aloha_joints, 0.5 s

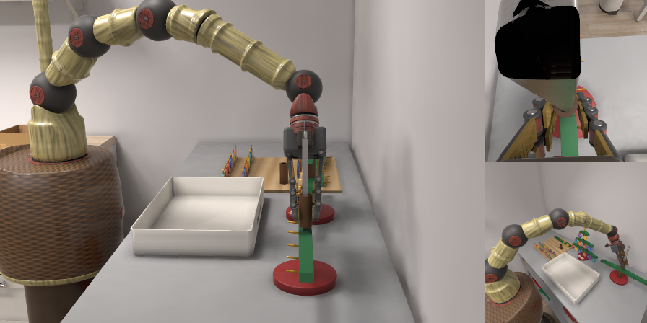R joints 31 45 23 50 -35 55 88, 673 -534 1004, -8 -50 -86, -98 17 -1, 27. Torso joints 273. Base. Camera 472 -1615 1410, 6 96 -26, 100 -7 -3
[0.539, 0.789, 0.405, 0.864, -0.607, 0.956, 1.538, 0.20, 0.273, 0.000, 0.000, 0.000]

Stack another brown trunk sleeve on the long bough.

[0.539, 0.799, 0.409, 0.861, -0.608, 0.939, 1.541, 0.16, 0.273, 0.000, 0.000, 0.000]
